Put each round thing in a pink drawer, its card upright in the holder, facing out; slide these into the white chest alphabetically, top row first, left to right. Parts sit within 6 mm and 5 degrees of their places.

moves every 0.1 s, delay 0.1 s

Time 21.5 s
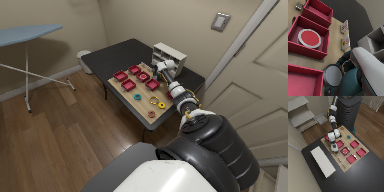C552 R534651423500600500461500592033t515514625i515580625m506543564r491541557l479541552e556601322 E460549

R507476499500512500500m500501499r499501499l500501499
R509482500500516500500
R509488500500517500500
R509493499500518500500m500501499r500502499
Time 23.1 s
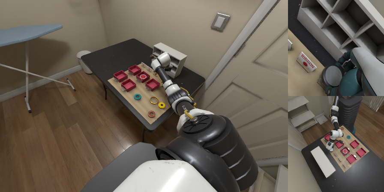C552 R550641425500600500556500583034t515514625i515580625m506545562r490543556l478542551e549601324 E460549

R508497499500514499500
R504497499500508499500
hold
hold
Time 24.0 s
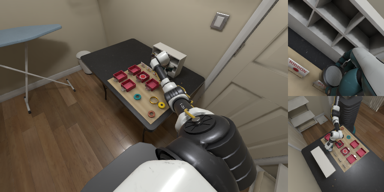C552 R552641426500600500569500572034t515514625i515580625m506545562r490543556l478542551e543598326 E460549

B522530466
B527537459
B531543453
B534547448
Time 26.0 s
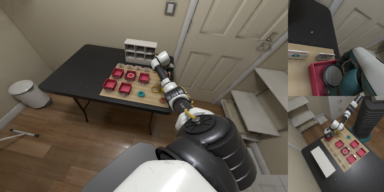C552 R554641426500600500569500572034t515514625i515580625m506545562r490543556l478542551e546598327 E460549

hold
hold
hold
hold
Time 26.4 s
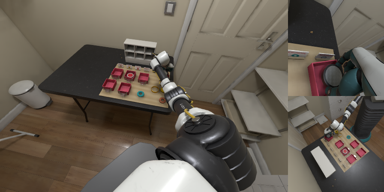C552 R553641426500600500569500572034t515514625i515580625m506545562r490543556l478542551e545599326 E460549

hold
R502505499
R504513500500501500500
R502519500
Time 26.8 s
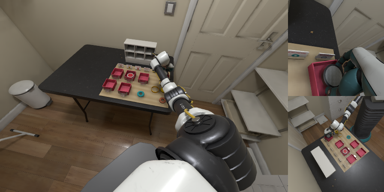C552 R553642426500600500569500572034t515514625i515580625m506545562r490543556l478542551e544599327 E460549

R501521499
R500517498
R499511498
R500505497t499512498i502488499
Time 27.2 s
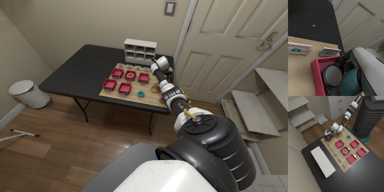C552 R554651426500600499570500572034t515514625i515580625m506545562r490543556l478542551e541599327 E460549

hold
hold
hold
hold
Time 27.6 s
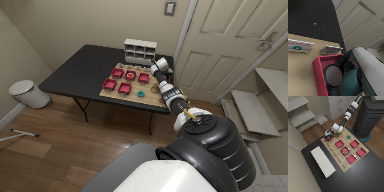C552 R554653426500600500570500572034t513514624i516580626m506545562r490543556l478542551e541599327 E460549

Rt502512499
R500497499
hold
hold
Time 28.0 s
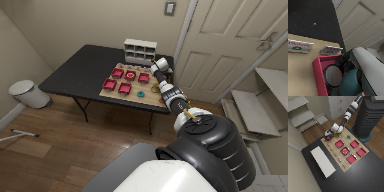C552 R554653426500600500570500572034t514514624i516580626m506545562r490543556l478542551e541599327 E460549

R500497498
hold
hold
Rt501506500i500494500
Rt501500500i500499500
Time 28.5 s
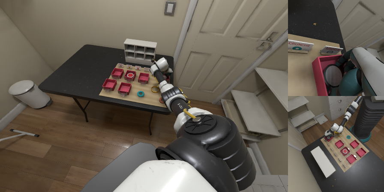C552 R554653426500600500570500572034t514514624i516580626m506545562r490543556l478542551e541599327 E460549

Rt500498500i500502500
Rt499496500i500504500
Rt499497500
hold
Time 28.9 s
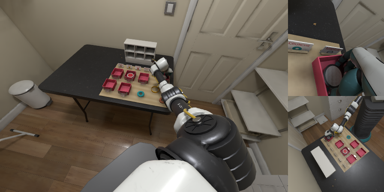C552 R554653426500600500570500572040t514510624i515584626m506545562r490543556l478542551e541599327 E460549

Rt500498500m500499504r500498502l500498502
hold
R500491498
R500480498t500499500r500500501l501500501
R499467496r500500501
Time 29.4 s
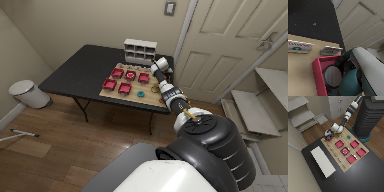C552 R554652426500600500570500572041t514509624i515585626m506544566r490541558l478540553e541599327 E460549

R496458492m500499503r500500504l500500503
R490463483500499500500m500499505r500499504
R481481468500498500500t501501500m500500506r500500504l500500503
R475497457500498500500t501491500i500510500m500500505r500501503l500500503
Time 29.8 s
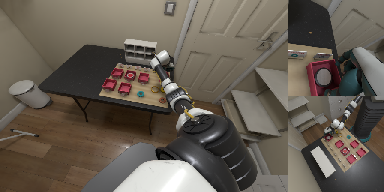C552 R552637423500600500569499572041t514508624i515585626m506543569r490541561l478540555e548600325 E460549

R473504455499498500500r500500502l500500502
R472506455499498501500r500500502l500500502
R472507456499498501500m500500501
R476506460499498501500r500500502
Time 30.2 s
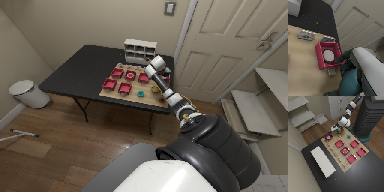C552 R539638402500600501567499575054t515500625i515594626m506543574r490541564l478540558e556612310 E460549

R481504469499498500500r500499501l501499501
R488502480r500499501
R494501491
hold
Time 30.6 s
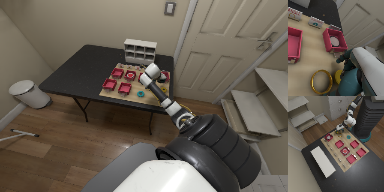C552 R532640392501600500565499576055t515499625i515595626m506543574r490540566l479539559e555616305 E460549

hold
hold
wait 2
R499498499
hold
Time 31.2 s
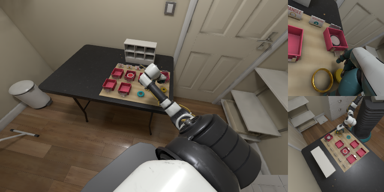C552 R532641391500600500565500576055t515499625i515595626m506543574r490540566l479539559e555616305 E460549

hold
hold
R499507499
R499517499
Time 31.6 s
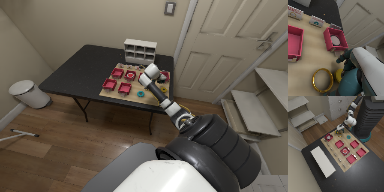C552 R532641391500600500565500576055t515499625i515595626m506543574r490540566l479539559e554616305 E460549

R499523498
R500524498
R500519499
R500513499
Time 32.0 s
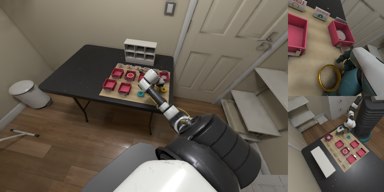C552 R532652391500600499565500576055t515499625i515595626m506543574r490540566l479539559e553619302 E460549

R499506499
hold
hold
Rt500505500i500495500
Rt500511500i500489500
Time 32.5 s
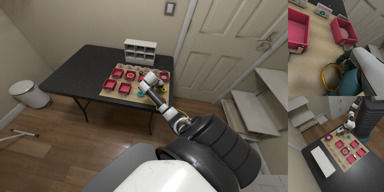C552 R531654391500600500565500576055t515499625i515595626m506543574r490540566l479539559e552620301 E460549

Rt500511500
Rt500510500i500489500
Rt500502500i500498500
Rt500506500i500494500m500500497r500500498l500500498
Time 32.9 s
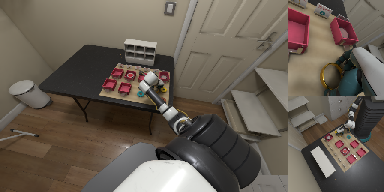C552 R531654391500600500565500576042t515508625i515587626m506543574r490540566l479539559e552620301 E460549

Rt500510500i500490500r500500497
Rm500500497l501500497
Rt501511499i501488499m500500497r500500497
Rm500500497r500500497l501501497
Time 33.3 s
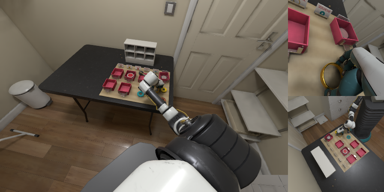C552 R531654391500600500565500576041t515509625i515586626m506543571r490540563l479539557e552620301 E460549

Rm500500497
Rt501512500i501489500m500500497r500500497l500500498
Rm500500497l500500498
R500496499m500500497r500501497l500500498
R500486499
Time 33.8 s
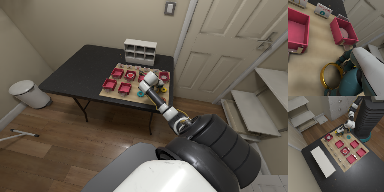C552 R531654391500600500565500576041t515509625i515586625m506543566r491540559l479540553e552620301 E460549

R498475499501499500500t500511499m500501498l500501498
R486469500501494501500m500501498r499501498
R472472501500489500500
R462482501500485500500
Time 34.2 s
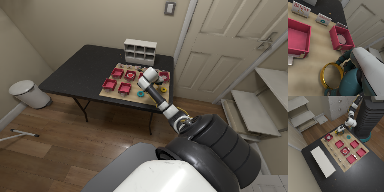C552 R527644392500600501560500580041t515509624i515586625m506544564r490541557l479541551e552618303 E460549

R456492502500483500500m500501499r500502499l500501500
R454497502500482500500
R454497502500482500500
R455497502500482500500
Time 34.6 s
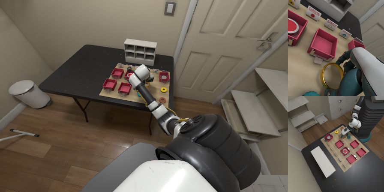C552 R508642393500600500538500593042t515509624i515586625m506545563r490543556l478542551e538620303 E460549

R455498502500482500500
R455497502501482501500
R455497502501482501500
R455497501500482500500
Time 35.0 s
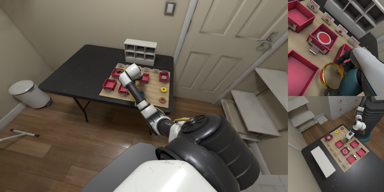C552 R489641394500600500511500599042t515509624i515586625m506545563r490543556l478542551e523620303 E460549

R455497501500483500500
R455497502501483501500t502511500
R455497502501482501500
R455497502500482501500
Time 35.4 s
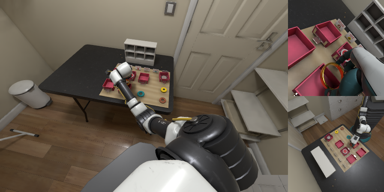C552 R469641396500600500484500599042t515509624i515586625m506545563r490543556l478542551e510616304 E460549

R455497502500482500500
R455497502501482500500
R456497501501483501500
R463497501500486501500
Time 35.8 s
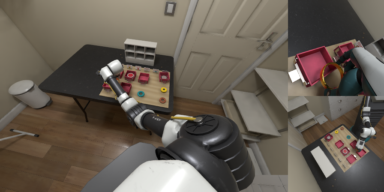C552 R449641397500600500458500591042t516509625i515586625m506545563r490543556l478542551e499609307 E460549

R473497501500489501500
R486497499501494501500
hold
R500498498500500500500
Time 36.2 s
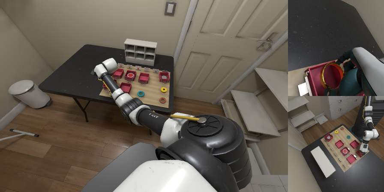C552 R439640398500600500446500584042t516509625i515586625m506545563r490543556l478542551e493602310 E460549

hold
hold
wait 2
R501498499
hold
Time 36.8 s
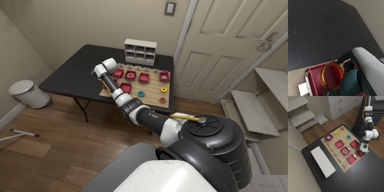C552 R439640398500600500446500584042t516509625i515586625m506545563r490543556l478542551e493602310 E460549

hold
R500498499
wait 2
R500506499
R500515499
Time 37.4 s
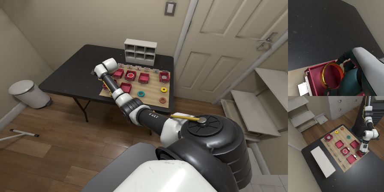C552 R439641398500600500446500584042t516509625i515586625m506545563r490543556l478542551e493602310 E460549

R500521499
R500522499
R500518498
R500512498
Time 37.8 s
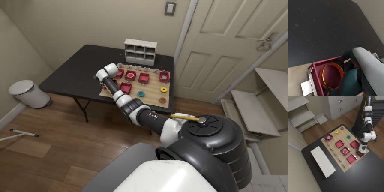C552 R439650398500600500446500584042t516509625i515586625m506545563r490543556l478542551e493602309 E460549

R500505498
Rt499511499
hold
R500498499
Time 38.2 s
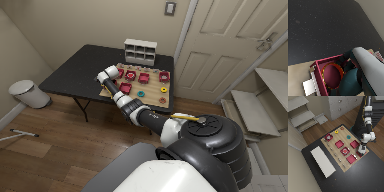C552 R439653398500600500446500584042t515509624i515586625m506545563r490543556l478542551e494603309 E460549

hold
Rt501508500i500492500
Rt500503500i500497500
R500497499t500499500i500501500
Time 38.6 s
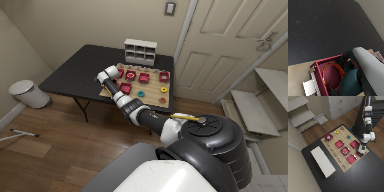C552 R439653398500600500446500584042t515509624i515586625m506545563r490543556l478542551e493603309 E460549

R500490498t500499500i500502500
R500482498t500499500i500501500
R500476498
R500474498t500499500i500499500m500500501r500499501l500500501
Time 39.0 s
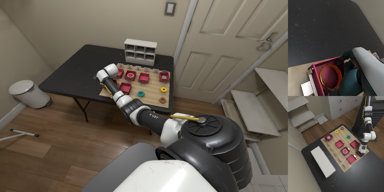C552 R439649398500600500446500584045t515507624i515588625m506545563r490543556l478542551e494603309 E460549

R500476498m500499505r500498504l501498503
R500481498m500498507r500499503l501497504
R500488498m500498507r500498506l500499503
Rm500499507r500499504l501498503
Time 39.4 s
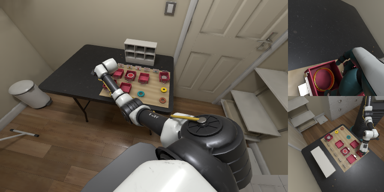C552 R439640398499600500446500584044t515506624i515587625m506544568r490542559l479539554e493602310 E460549

Rr500500504l500500504
Rr500501503
R502498498r500500502l500501503
R513498495501504500500r500500502
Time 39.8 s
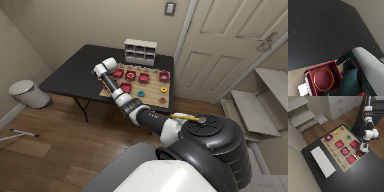C552 R439639398500600500446500584044t515506624i515587625m506543574r490541564l478539558e493602310 E460549

R527499491500509500500r500499501
R540499486500514500500m500500501r500499501
R549498484500517500500
R553499482500519499500
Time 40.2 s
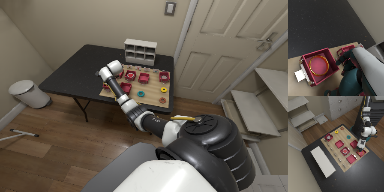C552 R452640393499600501460499592044t515506624i515587625m506543574r490540566l479540559e499610305 E460549

R553499482500519499500
R553500482499518500500
R554499482499518500500
R554499483500519499500
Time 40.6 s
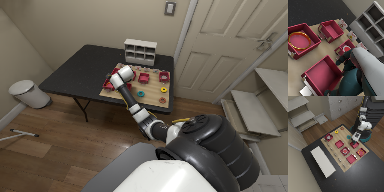C552 R476640386499600501486499599044t515506624i515587625m506543575r490540566l479540559e514621298 E460549

R553499483500519499500
R552499482499519499500
R553499482499519499500
R553499483500518500500
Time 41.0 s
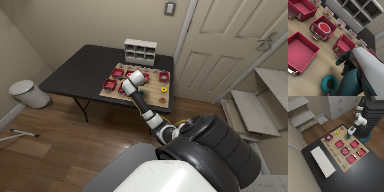C552 R499640379500600501515499599044t515506624i515587625m506543575r490540566l479540559e531626293 E460549

R554499483500518500500
R554499482499519499500
R552499483499519499500
R551499483500518500500
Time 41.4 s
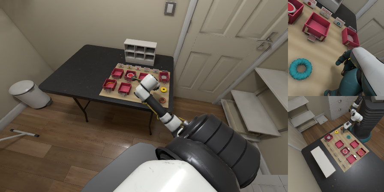C552 R522640371500600501542499591044t515506624i515587625m506543575r490540566l479540559e555624290 E460549

R548498484500516500500
R539498487499514499500
R529498490499511499500
R518499493500507500500
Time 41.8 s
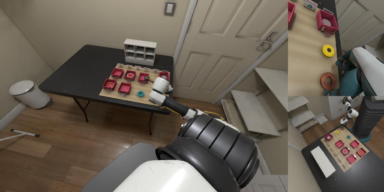C552 R541640365500600501561499579044t515506624i515587625m506543575r490540566l479540559e584606293 E460549

R506498497500503500500
hold
R498499500
hold
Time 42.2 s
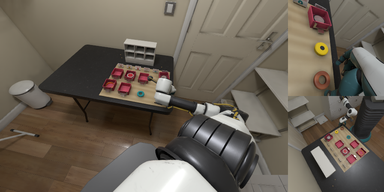C552 R544640364500600501565499576044t515506624i515587625m506543575r490540566l479540559e594593297 E460549

hold
hold
R498499500
R498500500
hold
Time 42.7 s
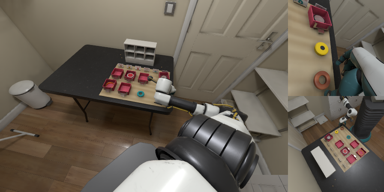C552 R544641364500600500565499576044t515506624i515587625m506543575r490540566l479540559e594594297 E460549

hold
hold
R497507500
R496516500499501501500
R497523500
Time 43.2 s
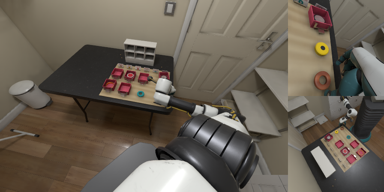C552 R544642364500600501565499576044t515506624i515587625m506543575r490540566l479540559e591599294 E460549

R498524500
R499521499
R499514498
R499506499
